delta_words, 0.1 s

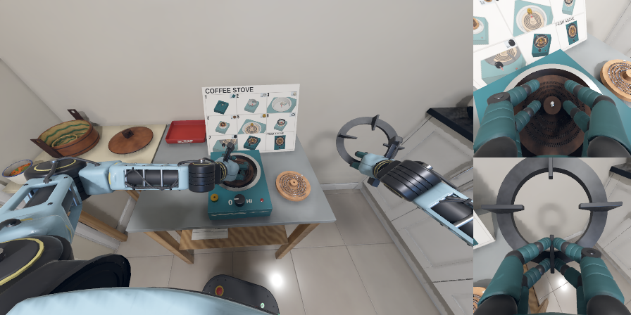R 437 411 353, 33 58 75, 92 0 -40, 0, tips 19 -7 131, 19 7 130, -19 8 130, -19 -7 130. L 3 467 379, 42 62 67, 85 0 -53, 36, tips 18 26 131, 19 -26 131, -19 -26 131, -19 26 131. Base. Head 14 48. Camera 560, 0 74 67, 100 0 0

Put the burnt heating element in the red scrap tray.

R up 1 tipaway 0 open 1t500529481i500456453m500457459r500543460 L right 1 down 1 close 8t500496500i500505500m500505500r500495500 B500500500
